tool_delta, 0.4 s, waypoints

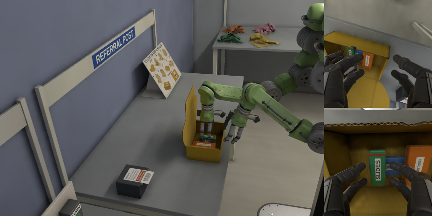R 185 911 1326, 0 100 0, -27 0 -96, 47, tips 18 -32 146, 18 31 146, -18 31 146, -18 -31 146. L 263 809 1162, -31 93 20, -10 18 -98, 58, tips 18 37 146, 18 -37 147, -18 -37 146, -18 37 147. Base. Camera 1763, -3 49 87, 100 6 0

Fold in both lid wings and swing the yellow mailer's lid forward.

R500499485500500500501t500500500i500500500m500499500r500501500 L496497486500500500501t500500500i500500500m500500500r500500500 B500500500
